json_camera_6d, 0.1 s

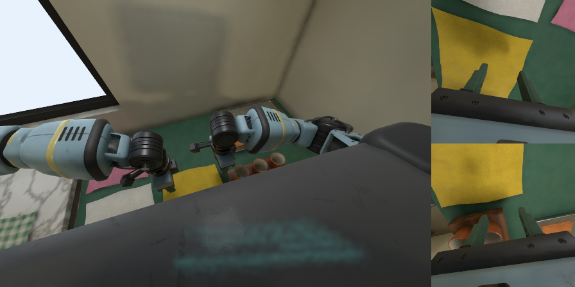R 19 77 545, -1 55 83, -35 -78 51, 58. L -161 131 508, -1 54 84, -34 -79 51, 58. Base. Camera 608, 0 -58 -81
{"right": {"position": [0.019, 0.077, 0.545], "rotation": [-0.937, 0.287, -0.200, -0.350, -0.784, 0.513], "gripper": 0.058}, "left": {"position": [-0.161, 0.131, 0.508], "rotation": [-0.941, 0.278, -0.193, -0.338, -0.791, 0.510], "gripper": 0.058}, "base": [0.000, 0.000, 0.000]}

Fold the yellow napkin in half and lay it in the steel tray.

{"right": {"position": [0.008, 0.108, 0.529], "rotation": [-0.951, 0.253, -0.178, -0.309, -0.778, 0.547], "gripper": 0.058}, "left": {"position": [-0.176, 0.155, 0.496], "rotation": [-0.953, 0.248, -0.172, -0.302, -0.784, 0.543], "gripper": 0.058}, "base": [0.000, 0.000, 0.000]}
